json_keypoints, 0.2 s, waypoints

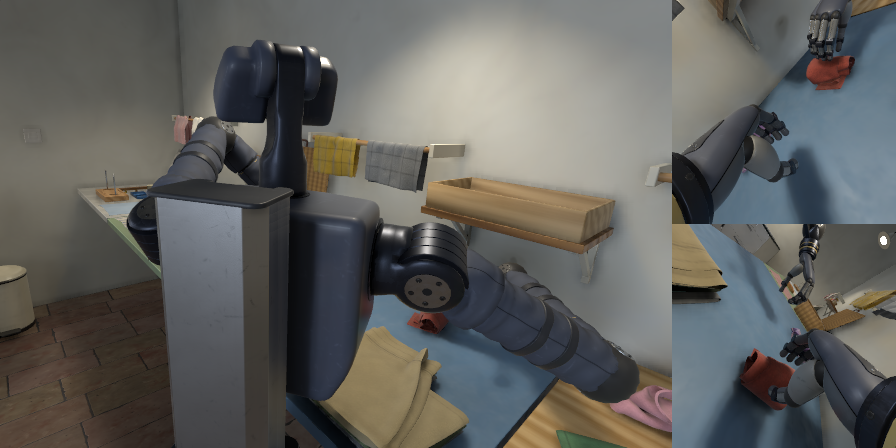R 516 -269 71, 34 26 -90, 21 92 34, 50, tips 15 14 124, 21 79 125, 4 79 126, -13 80 122, -27 82 109. L 551 15 103, 11 -14 -98, -59 79 -18, 40, tips 15 -19 124, 21 -74 126, 4 -74 125, -12 -75 122, -28 -77 109. Base. Camera -454 -217 556, 93 24 -27, 27 -96 5
{"right": {"points": [475.4, -299.8, 179.9, 509.0, -301.0, 59.6, 524.0, -237.2, 83.3], "thumb": [15.2, 14.5, 124.4], "index": [21.2, 79.3, 125.2], "middle": [4.4, 79.1, 125.6], "ring": [-12.7, 79.8, 121.8], "little": [-27.5, 81.8, 109.0]}, "left": {"points": [537.8, 31.9, 220.8, 532.8, 38.4, 97.4, 568.3, -8.8, 108.1], "thumb": [15.1, -19.2, 124.2], "index": [20.7, -74.1, 125.7], "middle": [4.1, -74.4, 125.0], "ring": [-12.3, -74.8, 121.8], "little": [-27.7, -76.7, 109.0]}, "base": [0.0, 0.0, 0.000]}

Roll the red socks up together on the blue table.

{"right": {"points": [477.2, -306.9, 169.9, 508.4, -306.4, 47.2, 527.2, -234.8, 78.7], "thumb": [15.2, 8.5, 124.4], "index": [21.2, 85.3, 125.2], "middle": [4.4, 85.1, 125.6], "ring": [-12.7, 85.8, 121.8], "little": [-27.5, 87.8, 109.0]}, "left": {"points": [537.8, 31.8, 220.9, 532.8, 38.5, 97.4, 568.4, -8.9, 108.1], "thumb": [15.2, -18.9, 124.2], "index": [20.7, -74.2, 125.6], "middle": [4.1, -74.4, 124.9], "ring": [-12.3, -75.3, 122.1], "little": [-27.6, -76.8, 108.9]}}
